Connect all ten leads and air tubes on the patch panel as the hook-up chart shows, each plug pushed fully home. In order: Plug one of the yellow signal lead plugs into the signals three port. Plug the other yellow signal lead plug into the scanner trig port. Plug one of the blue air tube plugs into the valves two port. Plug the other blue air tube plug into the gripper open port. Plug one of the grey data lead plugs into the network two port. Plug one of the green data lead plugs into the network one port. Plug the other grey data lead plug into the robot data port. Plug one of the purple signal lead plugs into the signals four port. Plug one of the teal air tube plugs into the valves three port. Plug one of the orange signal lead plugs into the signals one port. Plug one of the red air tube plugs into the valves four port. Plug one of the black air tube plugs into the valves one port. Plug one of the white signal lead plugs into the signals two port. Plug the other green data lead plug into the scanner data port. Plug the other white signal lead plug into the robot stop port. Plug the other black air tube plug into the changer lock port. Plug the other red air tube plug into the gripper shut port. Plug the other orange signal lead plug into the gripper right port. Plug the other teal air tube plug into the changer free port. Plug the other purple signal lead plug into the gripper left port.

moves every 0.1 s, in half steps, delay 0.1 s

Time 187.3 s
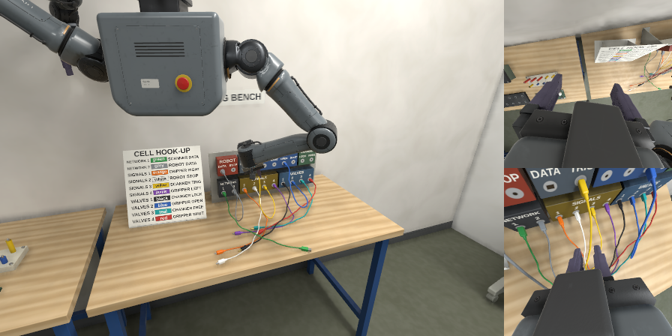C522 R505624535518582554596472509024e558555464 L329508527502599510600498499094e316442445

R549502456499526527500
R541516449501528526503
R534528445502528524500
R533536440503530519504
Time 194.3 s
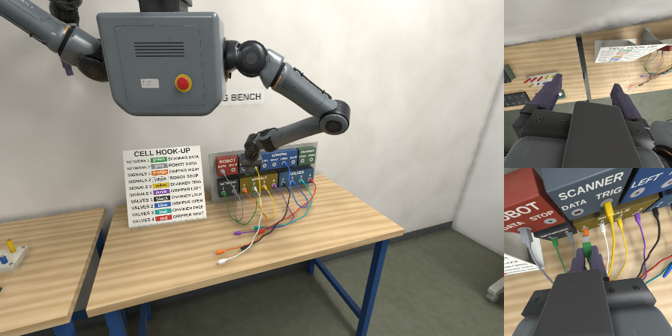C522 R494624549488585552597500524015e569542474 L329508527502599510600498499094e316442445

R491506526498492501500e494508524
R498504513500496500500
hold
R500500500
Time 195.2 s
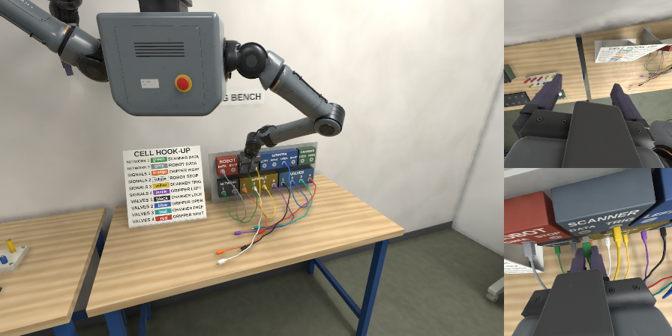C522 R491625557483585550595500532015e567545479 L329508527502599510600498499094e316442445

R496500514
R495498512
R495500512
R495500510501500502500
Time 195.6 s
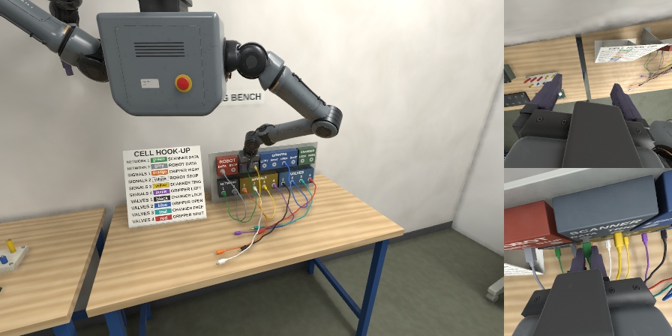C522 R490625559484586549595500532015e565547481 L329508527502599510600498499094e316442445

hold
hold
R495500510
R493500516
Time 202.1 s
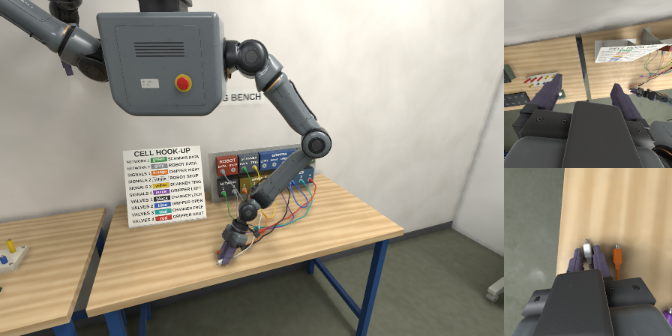C522 R470674447456585471445500584023e553560463 L329508527502599510600498499094e316442445

hold
hold
hold
hold
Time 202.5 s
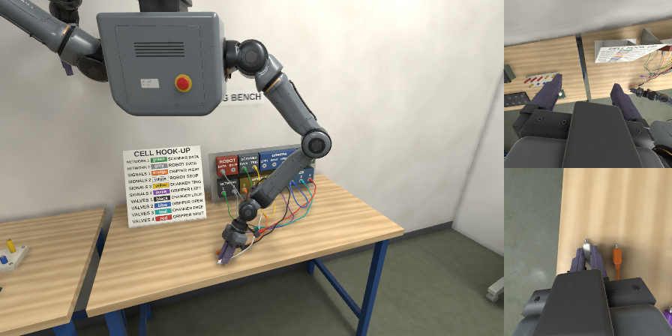C522 R470674448456585471446501584013e553560462 L328508527502599510600498499094e316442445

hold
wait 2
R501480504500506500500
R504458515500512500500
R511444538500520500500
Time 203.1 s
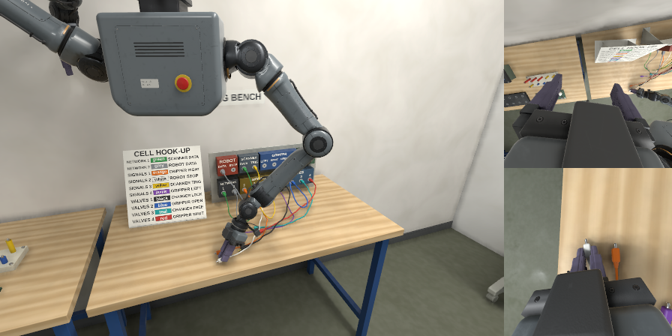C522 R470671448455585472449501586013e554559462 L328508527502599510600498499094e316442445

R516436560501528502500
R521434574500532503500
R523438580498532501500
R521442587500530500500
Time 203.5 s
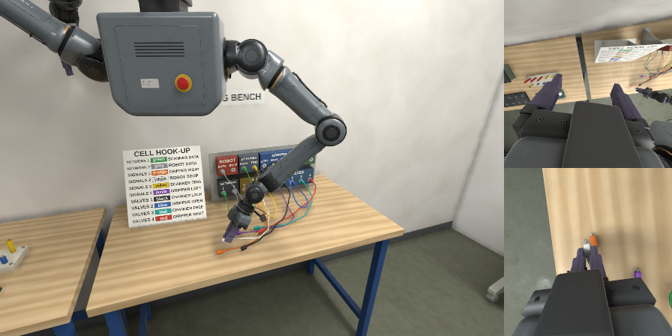C522 R474657462450585483468501595013e563549462 L329508527502599510600498499094e316442445

R521442587500530500500
R523442586500532500500
R523442586500532500500
R521444587501532502500
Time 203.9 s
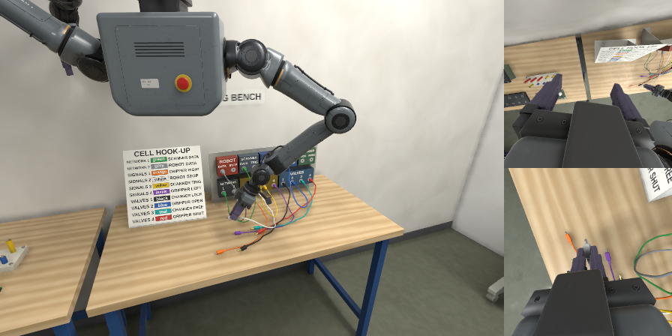C522 R479644481448585495492501600013e571539466 L328508527502599510600498499094e316442445

R523444588501532502500
R524444587500532500500
R525446589500532500500
R524448590500532500500
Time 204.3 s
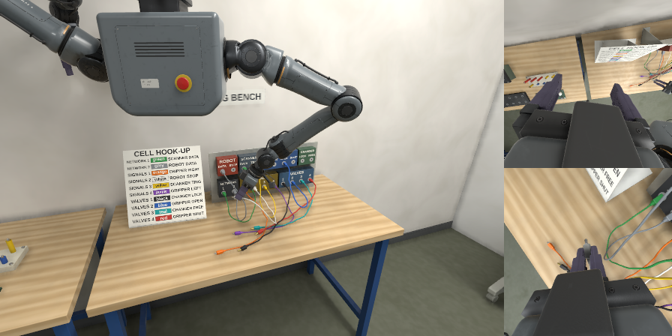C522 R484631501448585508516501599013e576529469 L328508527502599510600498499094e316442445

R518448589500534500500
R513452589500536500500
R508460587500536500500
R500466584500536500500
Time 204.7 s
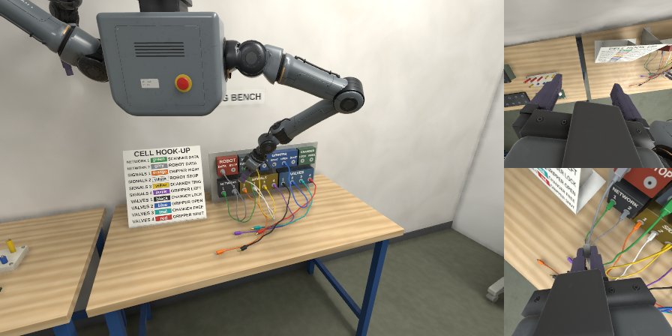C522 R487620521452585522542501591013e579523473 L328508527502599510600498499094e316442445

R495474578502536499500
R492484567502536499500
R488492557500536500500e483538514
R485502547500536500500e480542514
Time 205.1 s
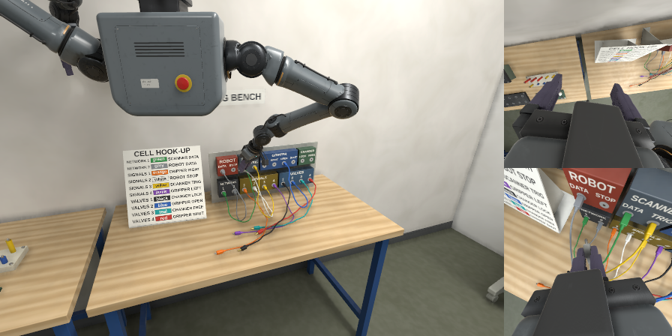C522 R486615537460585534565500576013e577528476 L328508527502599510600498499094e316442445

R483512538500534500500e474550506
R482520528500534500500
R481524524502536499500
R480532522502536499500
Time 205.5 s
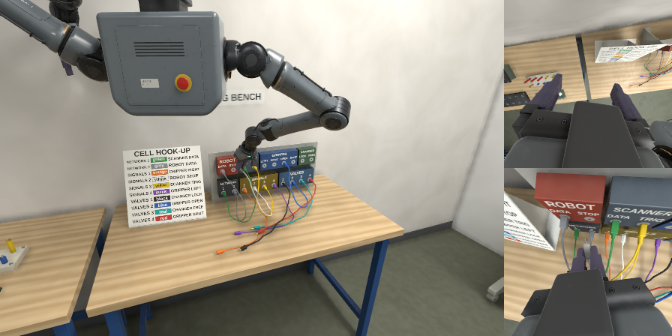C522 R482618545470585544583501555013e571539477 L328508527502599510600498499094e316442445

R478532527500532500500
R482526528500524500500
R486518527500518500500
R493510519500510500500
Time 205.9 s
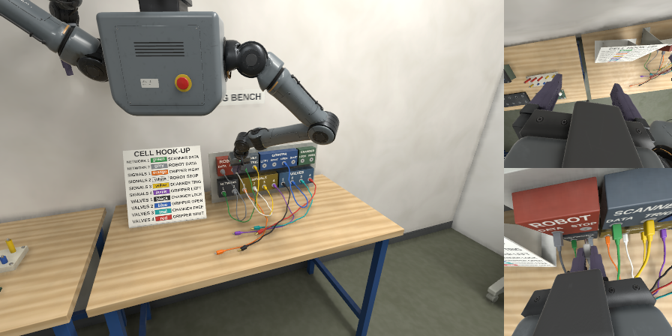C522 R478624551481585549593501536013e562551476 L328508527502599510600498499094e315442445

R495504510500504500500
hold
R500500500
hold
hold
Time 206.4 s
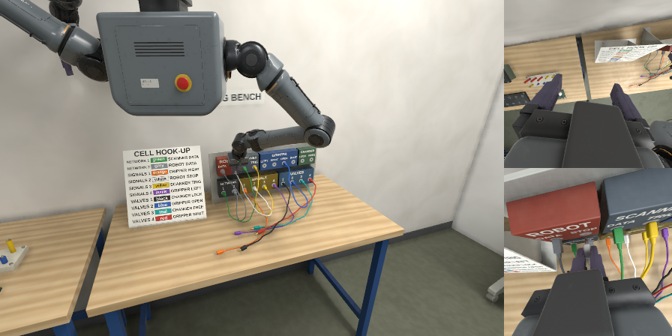C522 R477625553482585550595501532013e559554477 L328508527502599510600498499094e315442445

R500500506
R499500511499500498500
R497500515
R496500514
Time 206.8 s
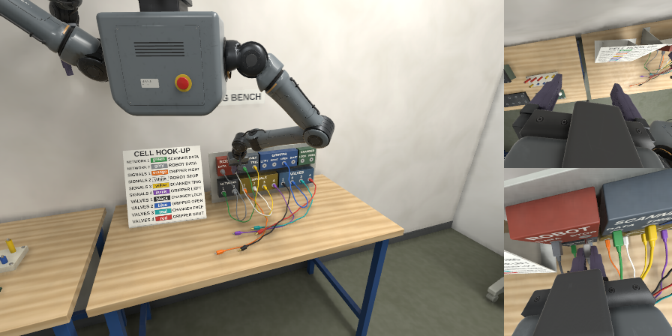C522 R477625554483585549595500533013e558555478 L328508527502599510600498499094e315442445

R496500514
R496498520
R494498524
R492498528
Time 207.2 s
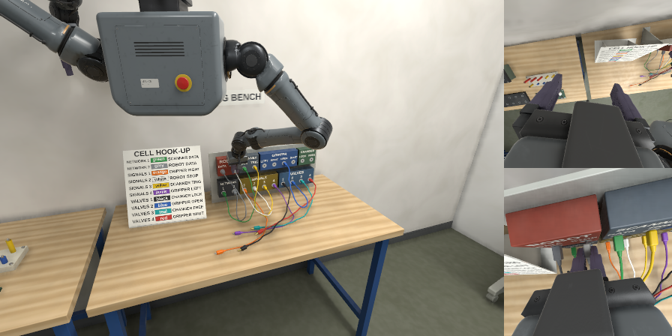C522 R476625556483586548594500533013e557556479 L329508527502599510600498499094e315442445

R492498525500502500500
R494498518496502498500
hold
R496498517
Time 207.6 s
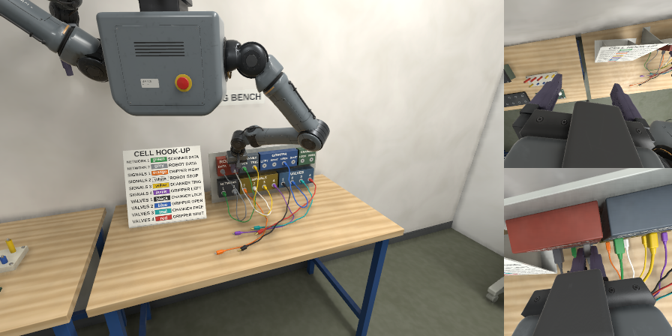C522 R476625557485588546595500532013e554559480 L329508527502599510600498499094e315442445

R500500506507500502500
R503500497508500504500
R503500495
R503498495503500500500
